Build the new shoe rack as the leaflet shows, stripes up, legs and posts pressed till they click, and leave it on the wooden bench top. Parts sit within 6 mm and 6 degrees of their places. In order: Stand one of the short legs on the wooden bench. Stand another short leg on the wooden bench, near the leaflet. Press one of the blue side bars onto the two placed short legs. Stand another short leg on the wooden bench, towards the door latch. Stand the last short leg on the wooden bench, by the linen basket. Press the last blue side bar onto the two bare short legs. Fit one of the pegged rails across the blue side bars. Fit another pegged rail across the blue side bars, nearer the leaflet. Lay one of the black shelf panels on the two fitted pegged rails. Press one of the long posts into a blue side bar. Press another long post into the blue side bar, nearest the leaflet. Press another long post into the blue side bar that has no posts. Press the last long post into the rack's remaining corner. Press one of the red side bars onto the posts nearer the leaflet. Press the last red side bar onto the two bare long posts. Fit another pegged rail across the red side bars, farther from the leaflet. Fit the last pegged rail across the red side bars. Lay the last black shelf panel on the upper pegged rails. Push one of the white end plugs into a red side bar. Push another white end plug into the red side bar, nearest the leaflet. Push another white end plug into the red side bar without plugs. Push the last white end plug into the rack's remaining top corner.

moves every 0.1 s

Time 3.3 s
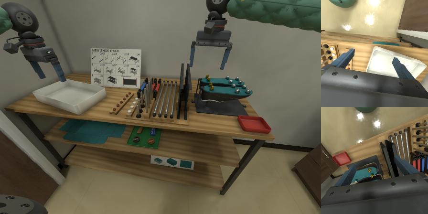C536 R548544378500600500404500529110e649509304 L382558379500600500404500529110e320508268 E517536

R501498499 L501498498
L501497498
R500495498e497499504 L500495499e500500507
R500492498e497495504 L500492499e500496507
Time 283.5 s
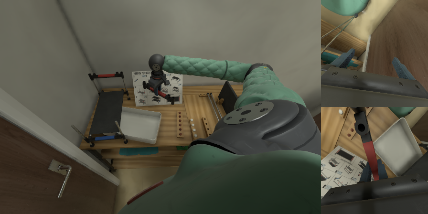C550 R494641395500600500439500420018e620592376 L425743205475587542410495456110e448622080 E462550

R451483480500487500500
R452483480500487500500
R451482479500487500500
R452483480500488500500
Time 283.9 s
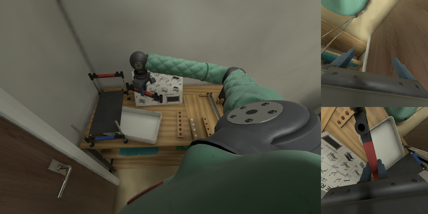C550 R473634387501600500456500410018e598603385 L425742205475587542410495456110e448622079 E462550

R451483480500487501500
R451483480500487501500
R452482480500487500500e442505513
R452483480500487500500e446486518
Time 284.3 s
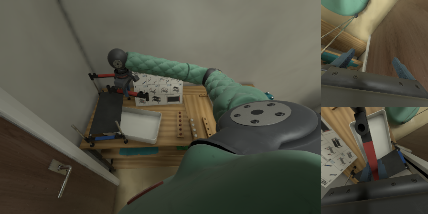C550 R451627378501600499475500403018e573608391 L426743205475587542410495456110e449622079 E462550

R451483480500487501500e450467522
R452482480500487501500e451458522
R453482480500488501500e451456519
R454483481500488501500e450459514
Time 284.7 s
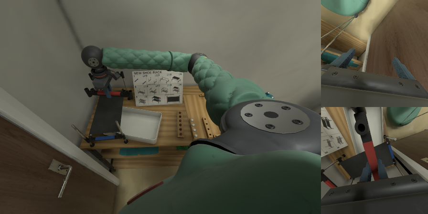C550 R430620370500600500494500400018e552592400 L426743205475587542410495456110e449622079 E462550

R455483482500488500500e449469508
R459484483500489500500e451482502
R469489487500492501500e464492499
R481492492500494501500
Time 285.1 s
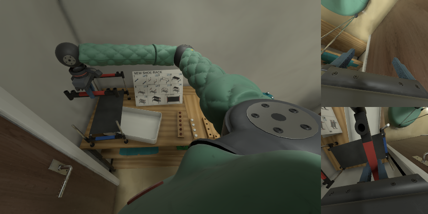C550 R414615364501600500509500400018e533582402 L426743205475587542410495456110e450622080 E462550

R493495496
hold
hold
hold
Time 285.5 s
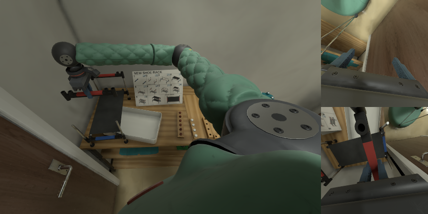C550 R412615363500600500511500401018e530582402 L426743205475587542410495456110e450622079 E462550

hold
hold
R501499500
R503499501
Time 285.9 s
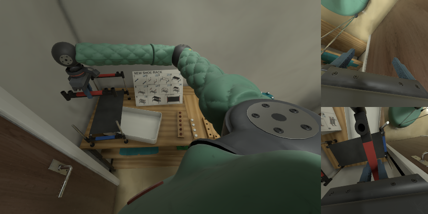C550 R412615363500600500511500401018e530582402 L426743205475587542410495456110e450622079 E462550

hold
hold
hold
R501499499
hold
